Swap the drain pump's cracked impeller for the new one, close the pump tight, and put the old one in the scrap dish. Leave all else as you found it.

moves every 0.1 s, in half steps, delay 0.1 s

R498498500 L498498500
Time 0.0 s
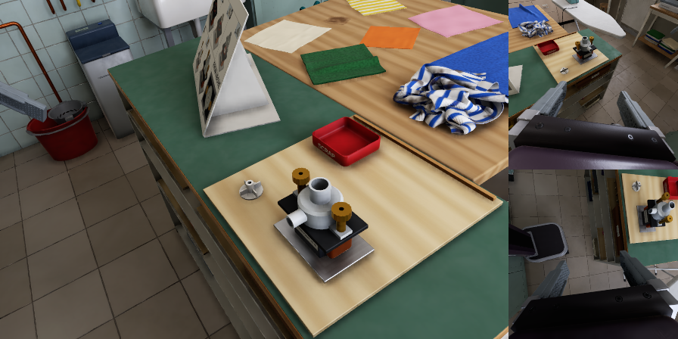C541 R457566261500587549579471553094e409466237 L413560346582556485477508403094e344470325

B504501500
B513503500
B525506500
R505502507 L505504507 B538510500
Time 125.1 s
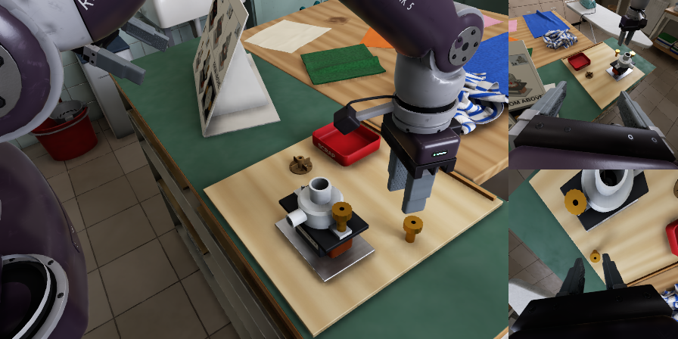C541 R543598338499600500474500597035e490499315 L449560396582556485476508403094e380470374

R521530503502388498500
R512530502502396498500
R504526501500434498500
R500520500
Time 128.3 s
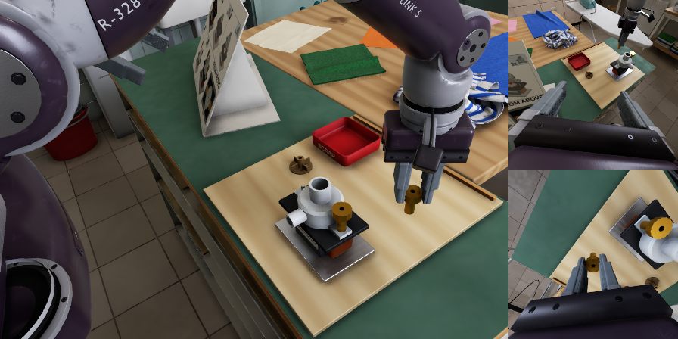C541 R544596340500600501400500508024e491503316 L449560395582556485476508403094e379471373

R431418526498394502500
R422436529498392502500
R416454530500390502500
R416472530500390502500
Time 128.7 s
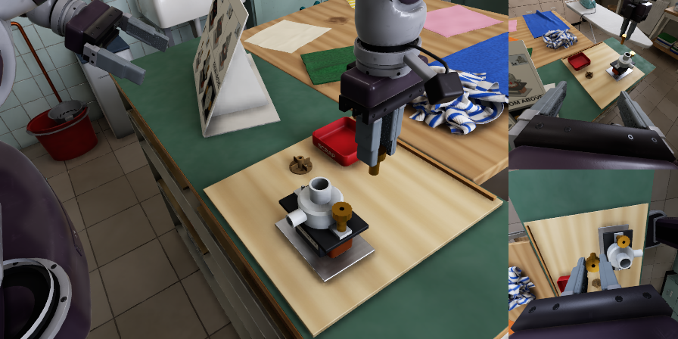C541 R530581346500600500422500437024e479489316 L449560396582556485476508403094e379471373

R418484530500390502500
R425500527500390502500
R437514523500390502500
R454526516500392502500
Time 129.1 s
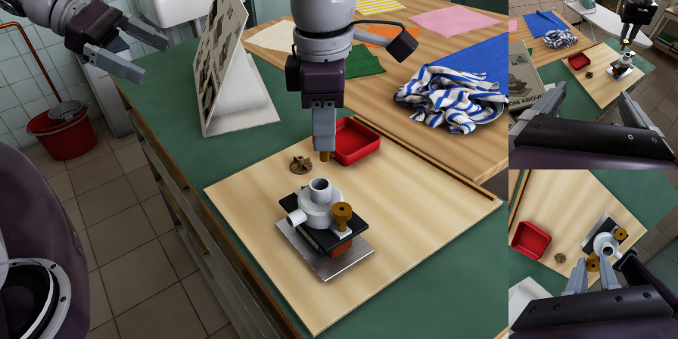C541 R514579352500600500492500400024e469483317 L449560396582556485476508403094e379471373

R469532509502400502500
R482528503502438502500
R492518499502478500500
R498508498
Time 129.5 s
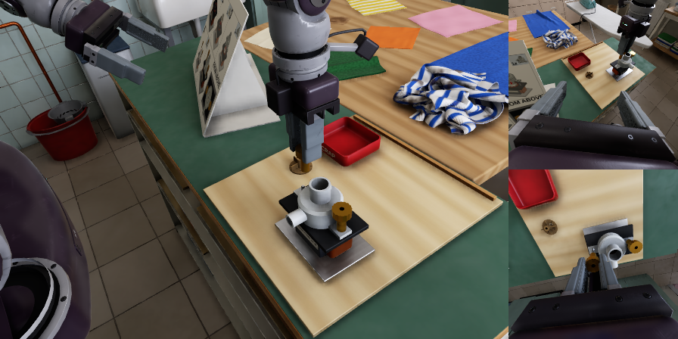C541 R509585354499600500547500412024e467484319 L449560396582556485476508403094e379471373

hold
R500500498500500500500
hold
hold
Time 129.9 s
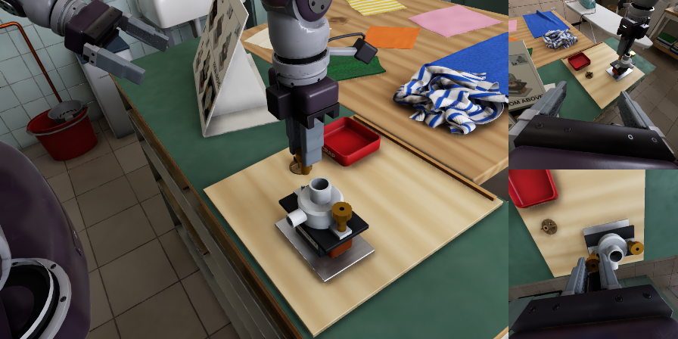C541 R509586354500600500547500412024e468484320 L449560396582556485476508403094e379471373

hold
R493506497
R489516496
R491522495
R496522499
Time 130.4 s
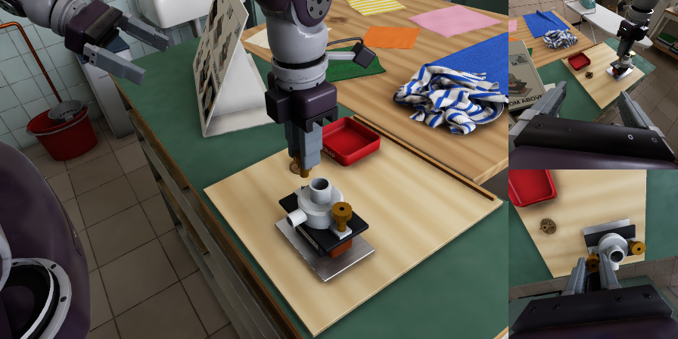C541 R508587354500600500547500412024e468485320 L449560396582556485476508403094e379471373

R498518498
R498514498
R498512498
R498510498
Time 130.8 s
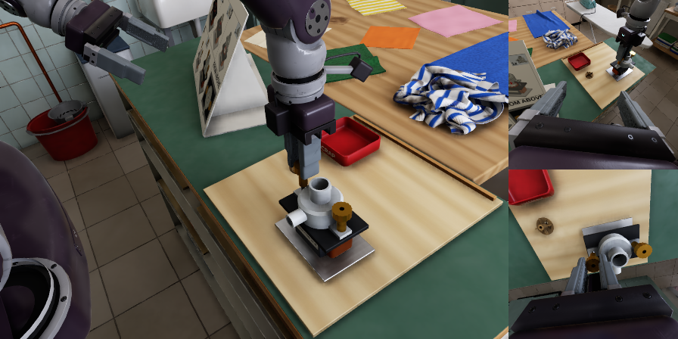C541 R508592354500600500547500412024e469487321 L449560396582556485476508403094e379471373

R500506498
hold
hold
hold
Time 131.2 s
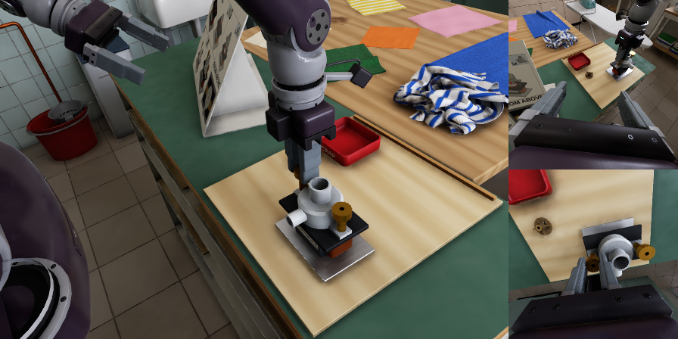C541 R508594354499600500547500412024e470488322 L449560396582556485476508403094e379471373

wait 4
R500500500
R500504498
R500508498
R500510498500508498500
R500506498500546498500
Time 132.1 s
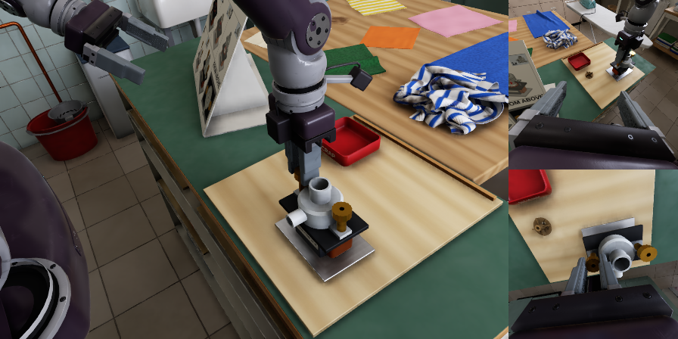C541 R507595354499600500547501412024e470488322 L449560396582556485476508403094e379471373

R499502496500588500500
R499502496500610500500
R499502496498614500500
R499502496498616500500
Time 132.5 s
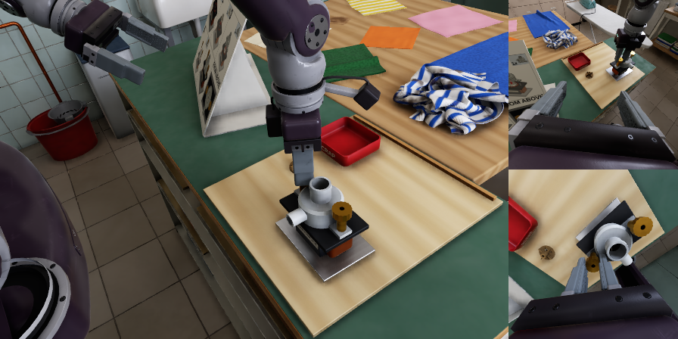C541 R508596354500600500496500400024e470489323 L449560396582556485476508403094e379471373

R499502494498616500500
R499502494498614500500
R499502496498614500500
R499502496498616500500
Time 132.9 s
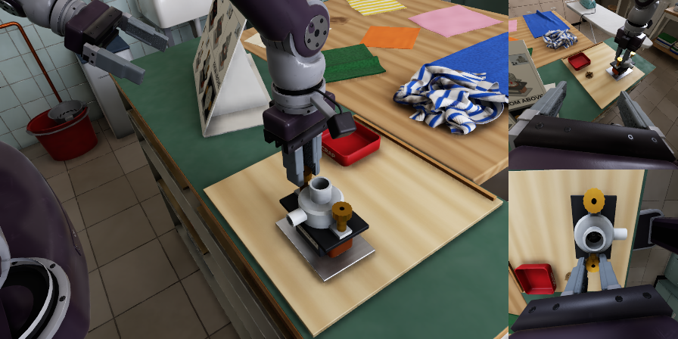C541 R507596354500600500417500444024e470489322 L449560396582556485476508403094e379471373

R497502496498616500500
R497502496498616500500
R497502496498614500500
R497502496498614500500
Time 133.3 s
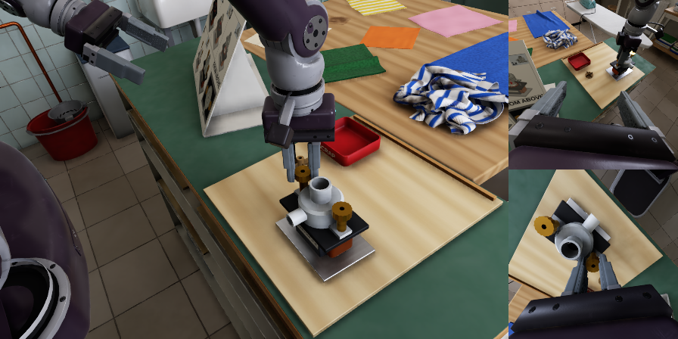C541 R507596354501600500403500524024e470488322 L449560396582556485476508403094e379471373

R497502496498616502500
R499502496498616502500
R500502498498616500500
R500502498500616500500
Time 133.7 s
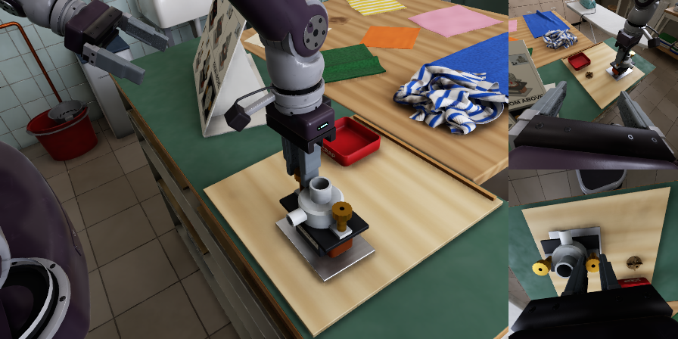C541 R507596354500600500453500588024e470489322 L449560396582556485476508403094e379471373

R500502498500616500500
R500502498500614500500
R500502498500614500500
R500502498498616500500
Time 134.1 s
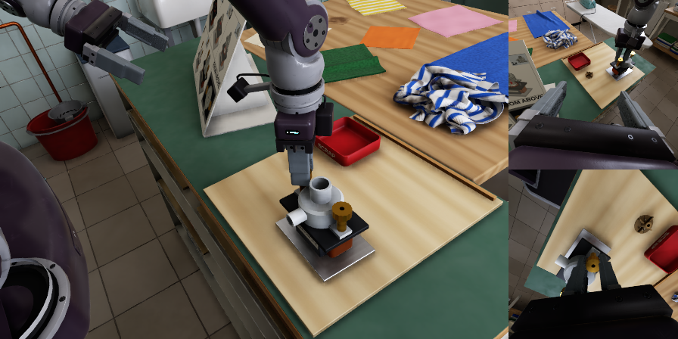C541 R507596354500600500524500597024e470489323 L449560396582556485476508403094e379471373

R500502498498616500500
R502502498498614500500
R502502498498614500500
R501502496498616500500
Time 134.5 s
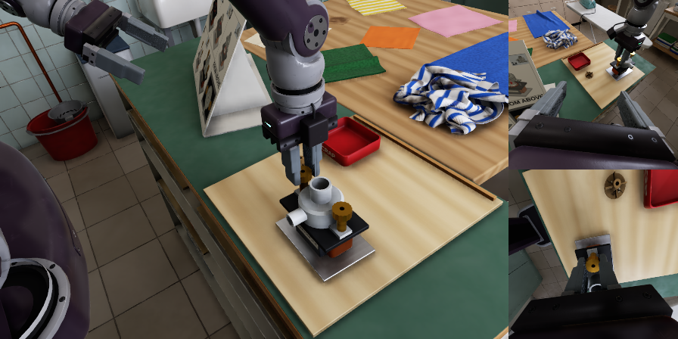C541 R507596354500600500592500538024e470489323 L449560396582556485476508403094e379471373

R501504496498616500500
R501504496498616500500
R501504496498608500500
R501504496498568500500
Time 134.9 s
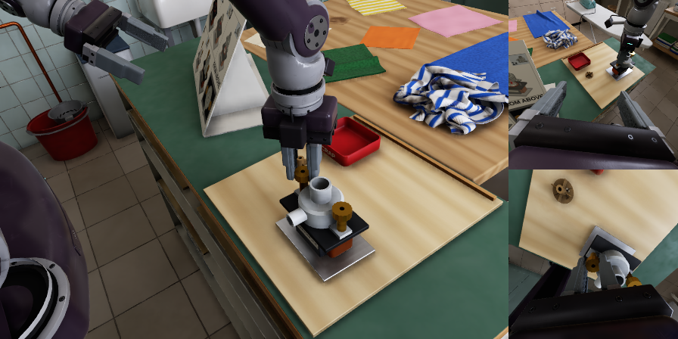C541 R507596354500600500590500457024e470489323 L449560396582556485476508403094e379471373

R499502496498526500500
hold
hold
R499504496500454500510
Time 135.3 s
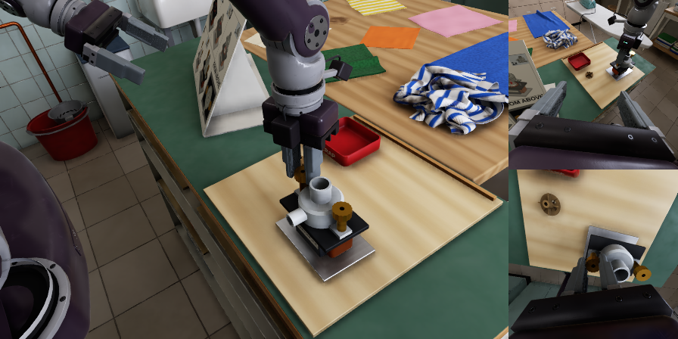C541 R507596354500600500580500440024e470489323 L449560396582556485476508403094e379471373

R499502496500408500508
R499502496500388500500
R501502496500384500500
R501502496500384500500
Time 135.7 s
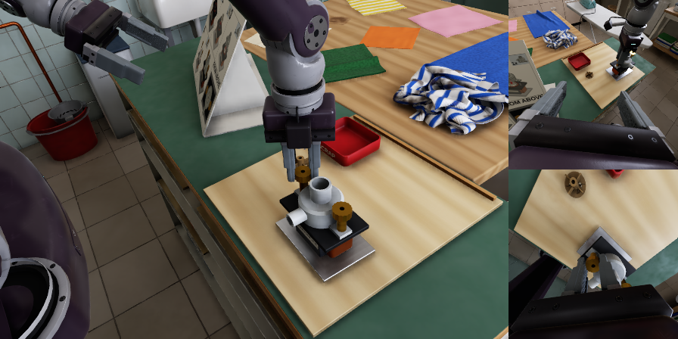C541 R507596354500600500600500498024e470489322 L449560396582556485476508403094e379471373

R499502496500384500500
R498498498500386500500
R498496498500386500500
R498496498500386500500
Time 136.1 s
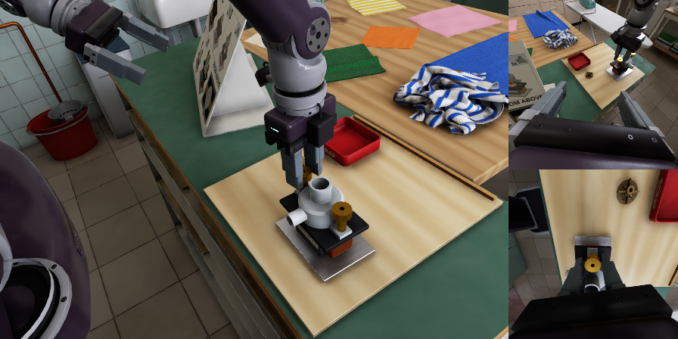C541 R508597354500600500568500573032e470489323 L449560396582556485476508403094e379471373

R498498498500386502500
R498498498500386502500
R498498498502386500500
R498498498502386500500
